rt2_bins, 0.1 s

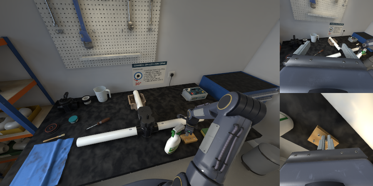R 372 -469 37, -5 -5 -100, 70 -72 0, 8. L 283 362 504, 86 -47 -19, -46 -88 10, 110. Base. Camera 56 -20 744, 78 -18 -60, -23 -97 0

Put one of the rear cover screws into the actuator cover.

0 129 129 142 128 128 128 243 128 128 128 128 128 128 0 128 128 128
